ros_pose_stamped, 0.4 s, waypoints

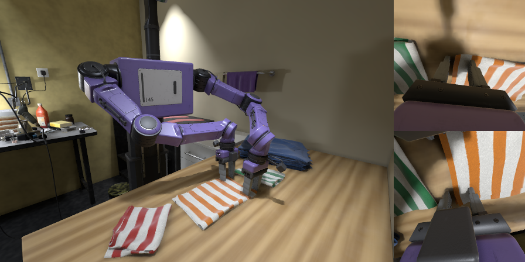R 370 185 835, 13 -5 -99, 2 -100 5, 44. L 495 188 834, -7 -5 -100, 3 -100 5, 44. Base. Camera 865 -340 1230, -78 57 -26, 58 81 1
right_pose: {position: {x: 0.3700, y: 0.1850, z: 0.8351}, orientation: {x: 0.998, y: 0.013, z: 0.064, w: 0.024}}
right_gripper: {position: 0.0441}
left_pose: {position: {x: 0.4949, y: 0.1878, z: 0.8343}, orientation: {x: 0.999, y: 0.012, z: -0.035, w: 0.024}}
left_gripper: {position: 0.0437}
base: {forward: 0.0000, left: 0.0000, turn_left: 0.000}

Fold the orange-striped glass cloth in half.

right_pose: {position: {x: 0.3700, y: 0.1846, z: 0.8333}, orientation: {x: 0.998, y: 0.014, z: 0.063, w: 0.024}}
right_gripper: {position: 0.0380}
left_pose: {position: {x: 0.4952, y: 0.1879, z: 0.8326}, orientation: {x: 0.999, y: 0.012, z: -0.035, w: 0.027}}
left_gripper: {position: 0.0388}
